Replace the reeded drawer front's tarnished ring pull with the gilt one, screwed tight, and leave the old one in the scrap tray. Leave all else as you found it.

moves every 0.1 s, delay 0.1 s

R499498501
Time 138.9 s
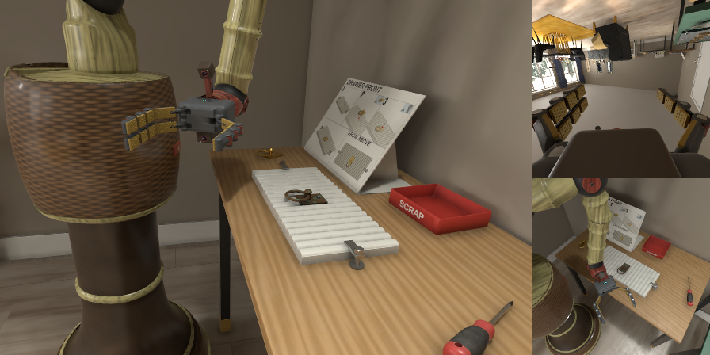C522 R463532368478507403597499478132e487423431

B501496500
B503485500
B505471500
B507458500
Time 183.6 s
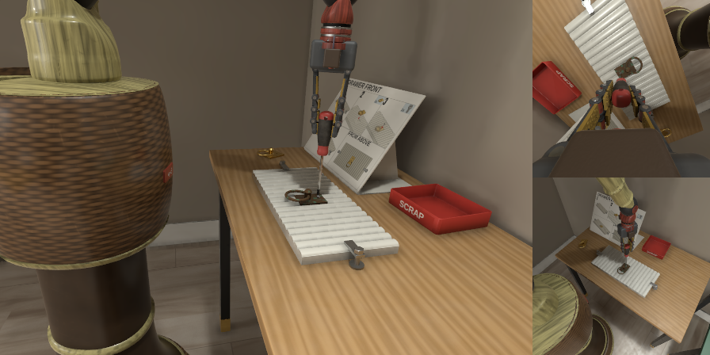C522 R533539436500600500404500526031e466389430

R498501499500454500500
R498500499500444500500
R498500498500442500500
R498500498501442500500
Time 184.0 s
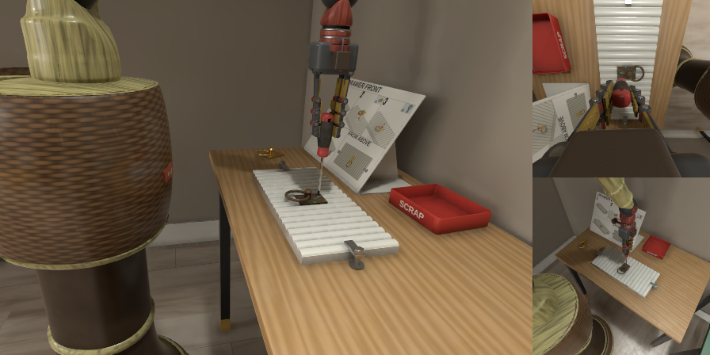C522 R533539436500600499408500462031e467389430

R498500497501443501500
R499500498500442500500
R499500498500442500500
R499500498500442500500
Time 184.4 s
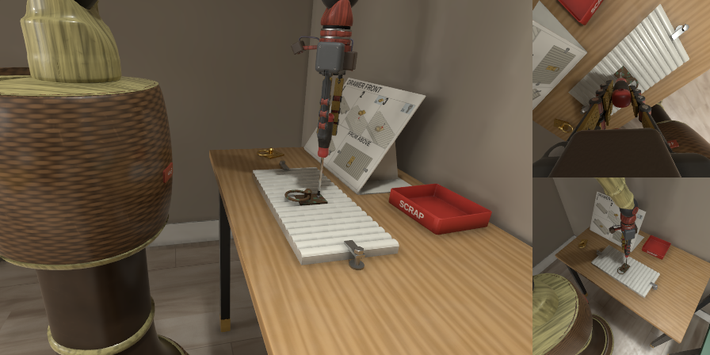C522 R533539436500600500469500405031e467389430

R499500498500442500500
R499500498500442500500
R500500499500442500500
R500500499500442500500
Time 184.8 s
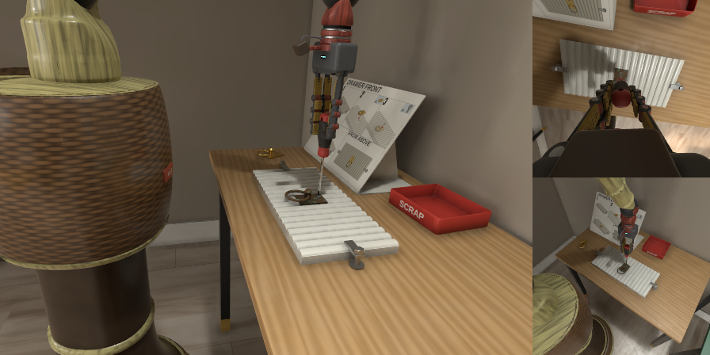C522 R533539435500600500552500414031e467389429

R500500499500442500500
R499500499500442500500
R499500499500442499500
R499500500500442499500
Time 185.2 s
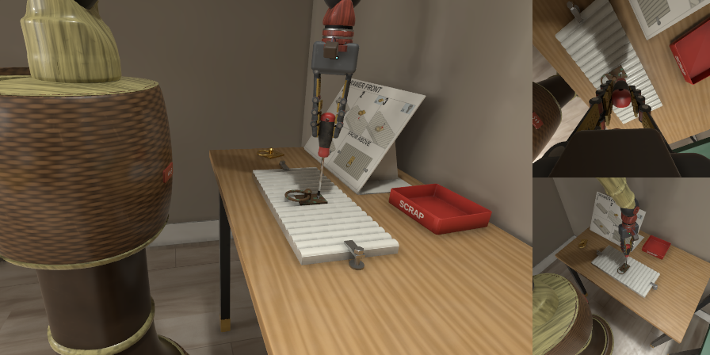C522 R534539435500600500599500484031e467390429

R500500500500442500500
R500500500500442500500
R499500500501442500500
R498500500501442499500
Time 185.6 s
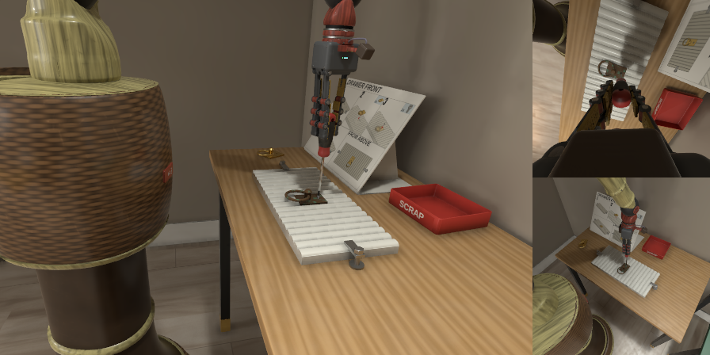C522 R534539436500600500577501564031e468390430

R498500500501446499500
R499500500500466500500
R499500500500488500500
hold
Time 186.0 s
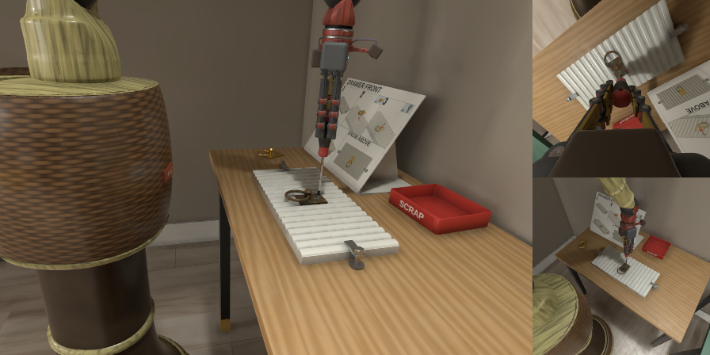C522 R534539436500600499525501597031e467390430

hold
R498496499
R499492499500504500500
R499492499500524500500
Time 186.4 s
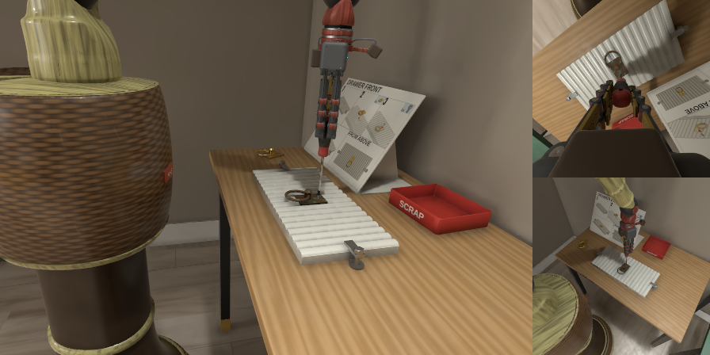C522 R534539436500600499526501597031e467390430

R499495498500545500500
R498498498500555500500
R499498498500557500500
R499498498500557500500
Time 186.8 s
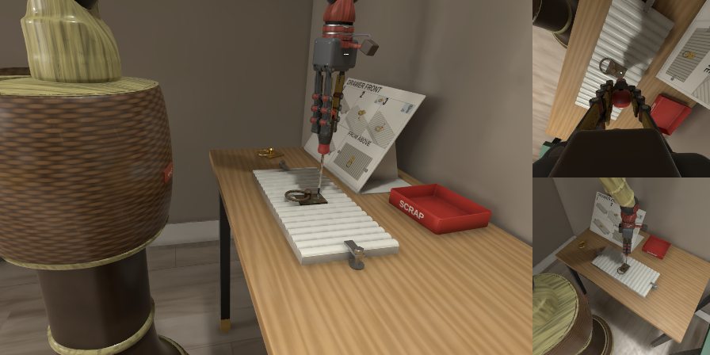C522 R534538436500600500580500560031e466389430

R499498498499557500500
R498498498499557500500
R498498499499557500500
R498498499500557499500
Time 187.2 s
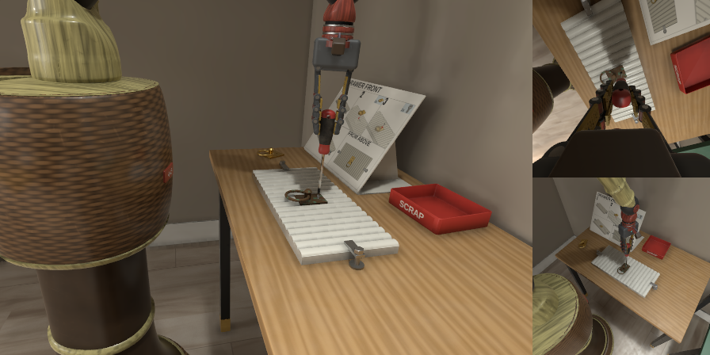C522 R534538435500600499595500468031e466389430

R498498499500557499500
R497498499500557500500
R498498499500557500500
R498498499500557500500
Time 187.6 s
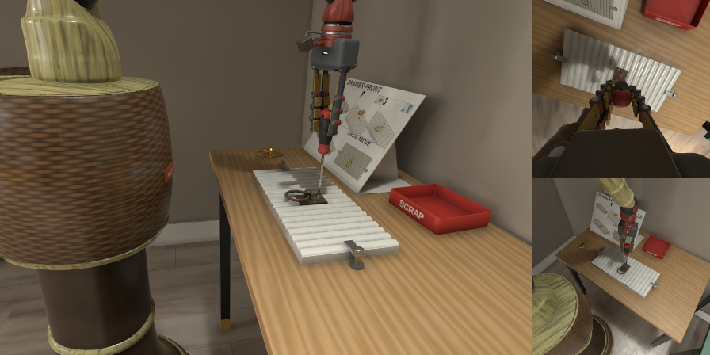C522 R533538435500600500548500412031e466388429

R498498500500557500500
R498498500500557500500
R498498500500557500500
R499498500500557500500
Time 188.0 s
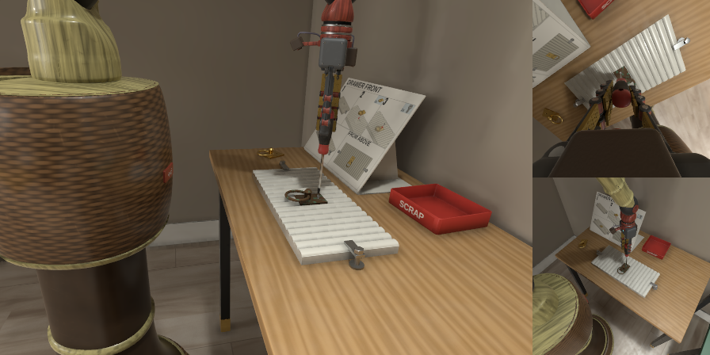C522 R533537436500600500464500407031e465388430

R499499500500557500500
R499499500500557500500
R499498500499557500500
R499498500499557500500
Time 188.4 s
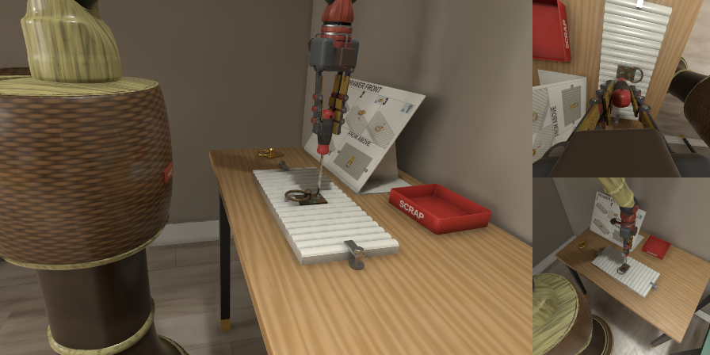C522 R533538436500600500406500466031e466389430

R500499500500553499500
R500502499500533499500
R499505499500508500500
R498504499500478500500
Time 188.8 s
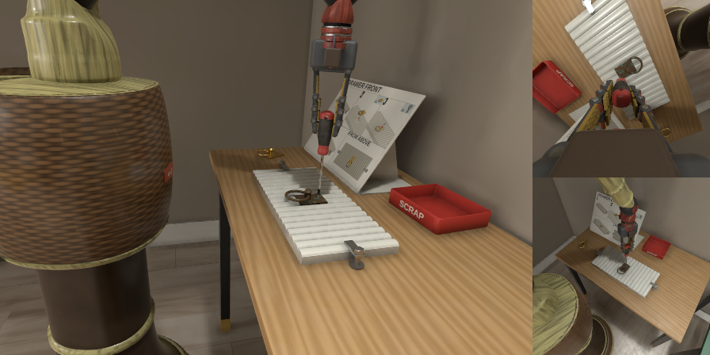C522 R534539436500600500403500526031e466389430

R497501499500455500500
R497500498501444500500
R498500498501442500500
R498500498500442500500
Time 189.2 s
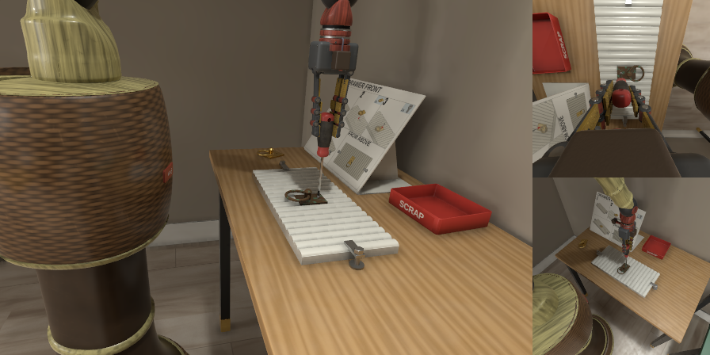C522 R533539436500600500408500461031e466389430

R499500498500442500500
R499500498500443500500
R499500498500443500500
R499500498500442500500
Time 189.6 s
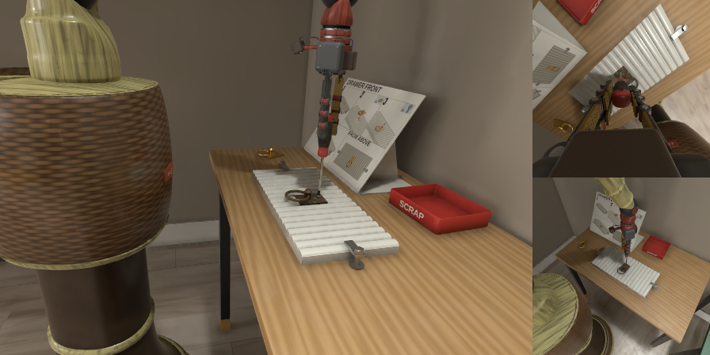C522 R533539436500600500469500405031e466389430

R500500498500442500500
R500500498500442500500
R500500498500442500500
R499500499500442500500
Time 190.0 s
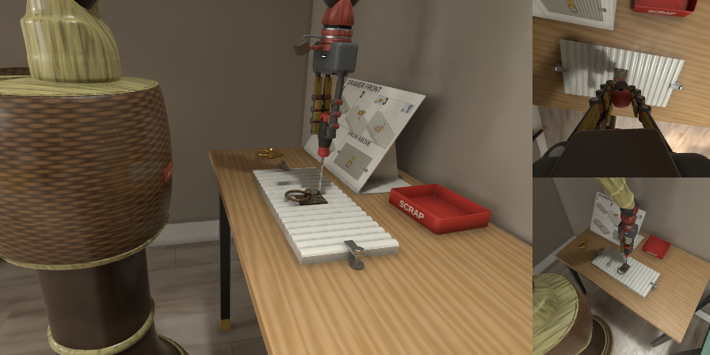C522 R534539435500600500552500415031e467390430

R499500499500442500500
R499500499500442500500
R500500499501443500500
R499500500501443500500
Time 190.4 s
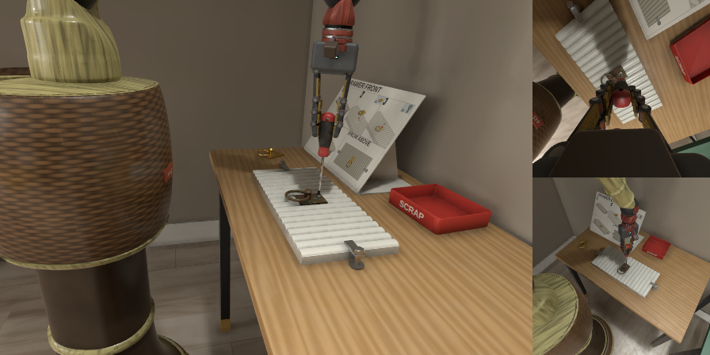C522 R534539435500600500599500484031e467390430

R499500500500442499500
R499500500500442499500
R499500500501442500500
R499500500501442500500
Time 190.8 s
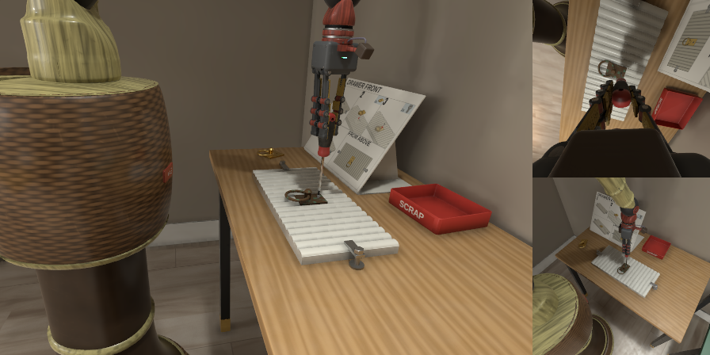C522 R534539436500600499577500564031e467390430

R498500500501446500500
R498500500501466499500
Re512497502
hold
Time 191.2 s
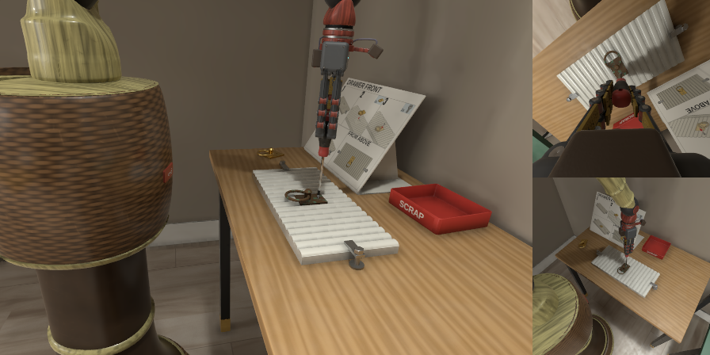C522 R534539436500600500525500597031e467390430

R499500499500499500500
hold
hold
R498496499
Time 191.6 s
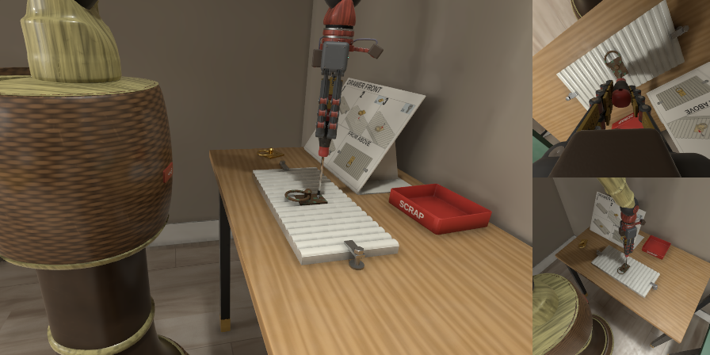C522 R534539436500600499525501597031e468390430

R498492499501504499500
R499492499500524500500
R498495498500545500500
R499498498500555500500
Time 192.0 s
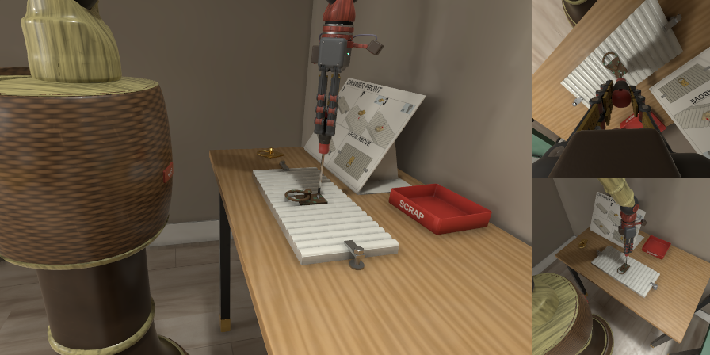C522 R534537436500600500548500588031e466388430

R499499498500557500500
R498499498500557500500
R498498498499557500500
R498497498499557500500
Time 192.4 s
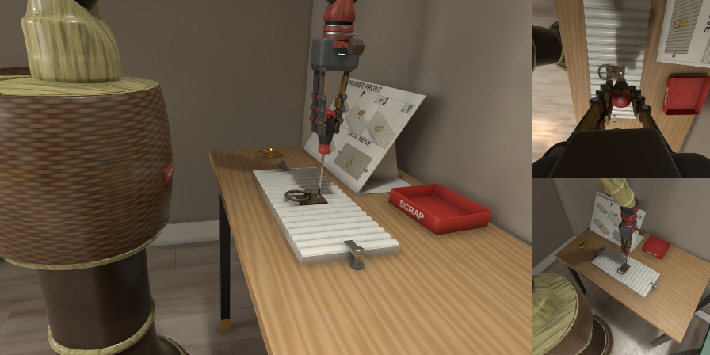C522 R534538436500600500598500522031e466388429

R498498499500557500500
R498499499500557500500
R498498499500557500500
R498498499500557500500
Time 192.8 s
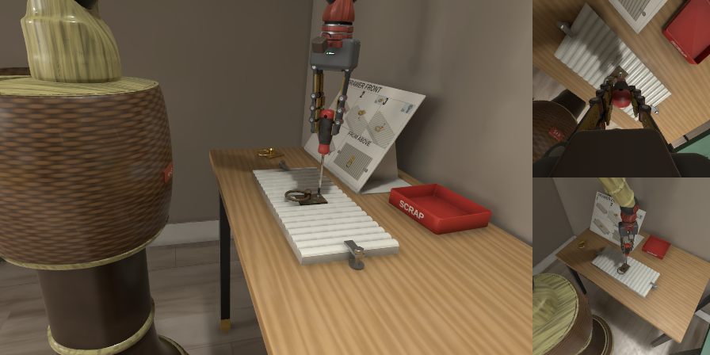C522 R534537435500600500580500440031e466388429

R498498499500557500500
R498498499500557500500
R498498500500557500500
R498498500499557500500
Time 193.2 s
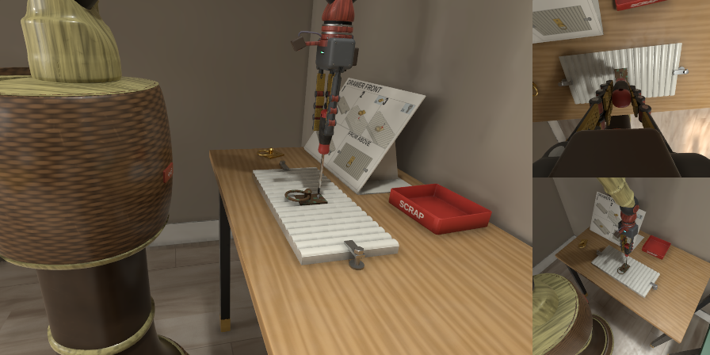C522 R533537435500600500507500400031e466388429

R498498500499557500500
R499498500500557500500
R499498500500557499500
R499498500500557499500
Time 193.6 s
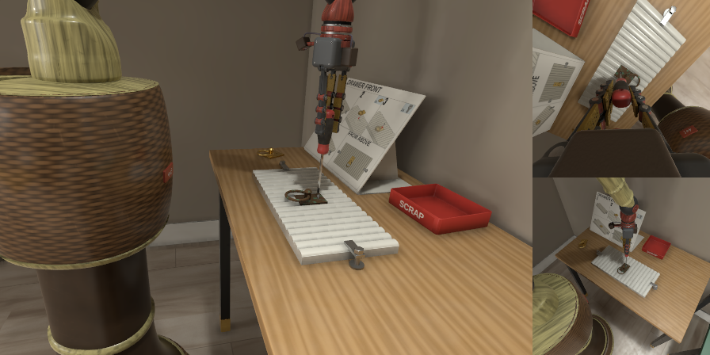C522 R533537436500600500429500430031e466388430

R499498500500557500500
R500498500500557500500
R500499500500553500500
R499503499500533500500
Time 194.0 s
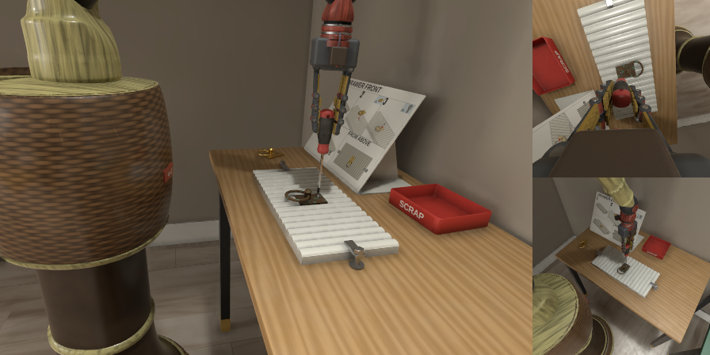C522 R533537436500600500400500507031e466388430

R499506499500508500500
R498504499500478499500
R497501499500454500500
R497500498500444500500
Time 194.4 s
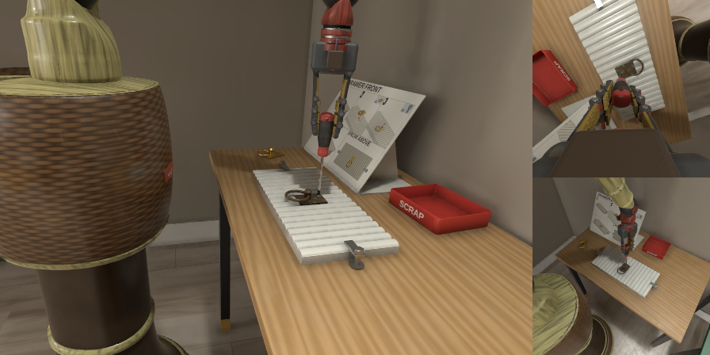C522 R533539436500600500400500503031e467389430

R498500498500443500500
R499500497500442500500
R499500497500442501500
R499500498500442500500
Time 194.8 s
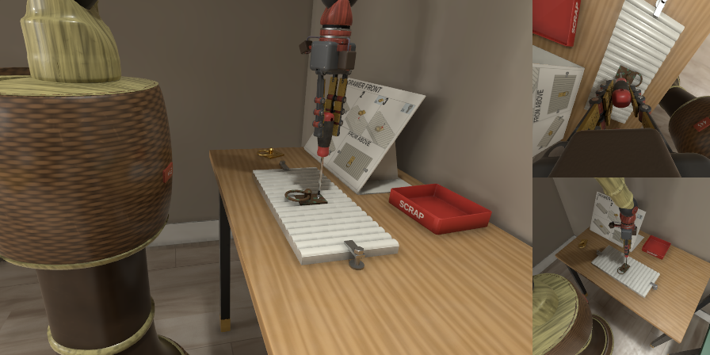C522 R533539436500600500433500426031e466389430

R499500498500442500500
R499500498500442500500
R499500498500442500500
R499500498500442500500
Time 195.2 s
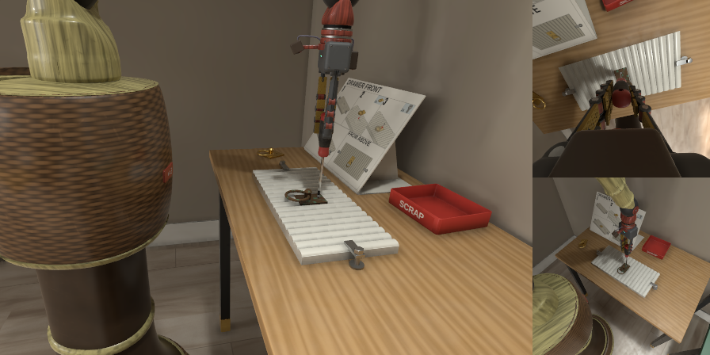C522 R533539436500600500512500401031e467389430

R499500499500442500500
R500500499500442500500
R500500499501442500500
R500500499501443500500
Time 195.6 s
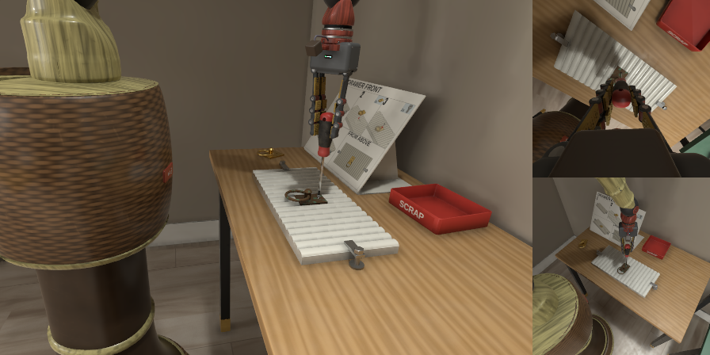C522 R534539435500600499583500444031e467390430

R499500500501443500500
R499500500500442499500
R499500500501442499500
R499500500501442500500
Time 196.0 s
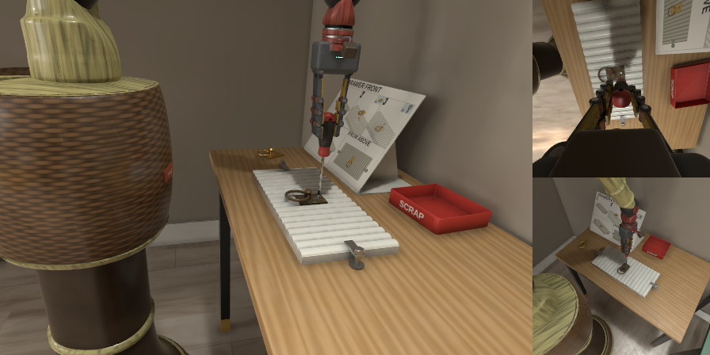C522 R534539436500600499597500526031e467390430

R499500500501442500500
R499500500500442500500
R498500500500446500500
R498500500501466500500
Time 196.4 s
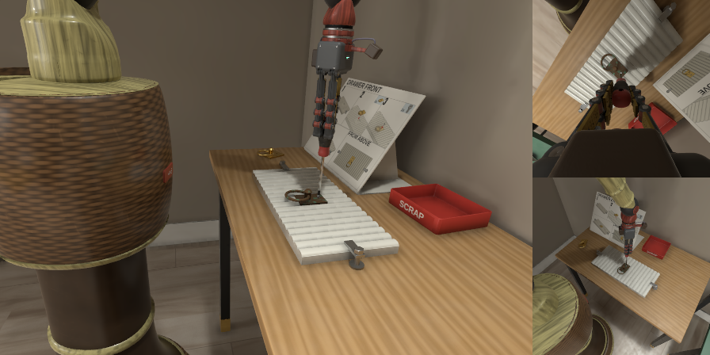C522 R534539436500600499544501590031e467390430

R498500500501487500500
hold
hold
R498495499
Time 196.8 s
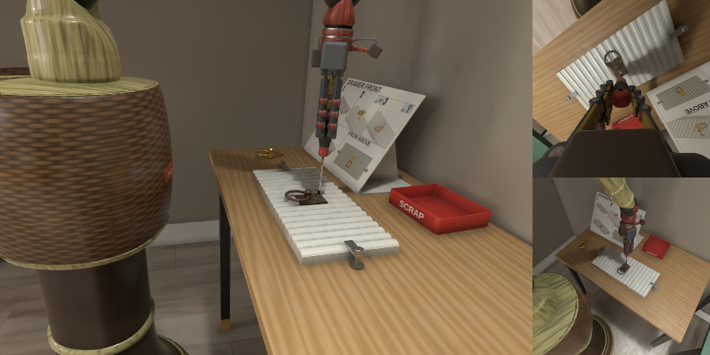C522 R534539436500600499525501597031e467390430

R499488497501502500500
R504477490501510499500
R510470481501518499500
R518472468502527498500
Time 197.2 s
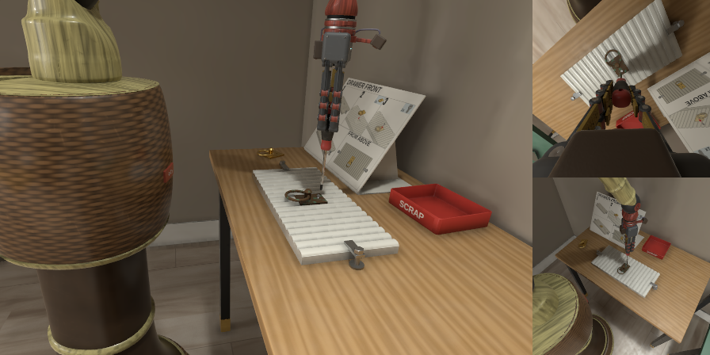C522 R536533434501600500534499594031e464387429

R524480457503533498500
R527486451505536497500
R527491449505536496500
R524495449506536496500
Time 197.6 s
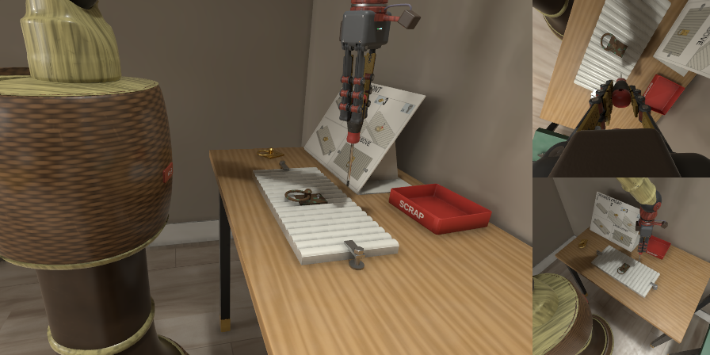C522 R546525415506600506575492566031e464386420

R523497449507535496500
R523499447509535496500
R522502447510535496500
R521505447511534497500
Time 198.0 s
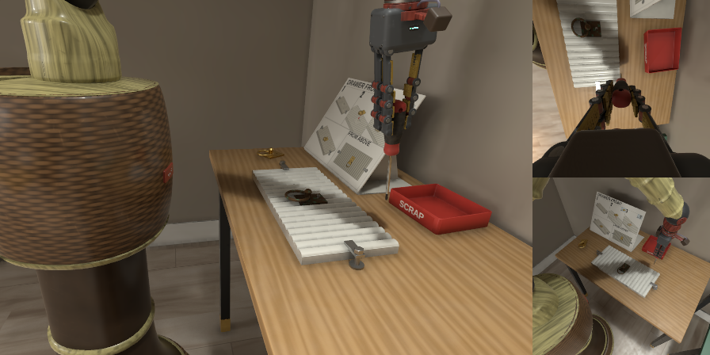C522 R557525392515598513597483517031e468390407

R521507447512534497500
R520509448514534497500
R519511449515533498500
R519514450516532499500
